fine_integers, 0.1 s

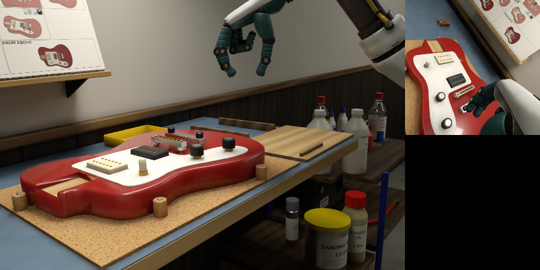R 507 -242 207, 1 -1 -100, 100 10 0, 36, tips 15 21 124, 23 72 125, 7 73 125, -10 41 66, -21 39 60. Base. Camera 377 440 258, 29 -93 -24, -96 -29 -4
50715,-24174,20709,21083,23196,-5,3616,1512,2130,12404,2333,7239,12534,677,7252,12495,-1001,4059,6575,-2139,3896,5957,0,0,0

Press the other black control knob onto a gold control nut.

49125,-25240,22264,21114,23242,-48,3606,1527,2135,12406,2334,7227,12533,667,7263,12492,-1004,4064,6564,-2113,3904,5911,-8,-14,-2
